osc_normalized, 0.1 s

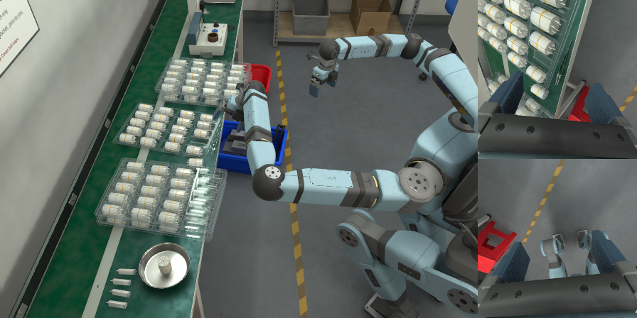R 588 49 134, 0 0 -100, 0 -100 0, 94. L 701 446 114, 41 38 -83, -60 -58 -56, 94. Camera -209 1147 1119, 53 -44 -73, -65 -76 -1

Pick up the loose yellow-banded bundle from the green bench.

[0.000, 0.000, 0.000, 0.000, 0.000, 0.000, -1.00, -0.015, 0.137, -0.024, -0.079, 0.092, 0.007, -1.00]
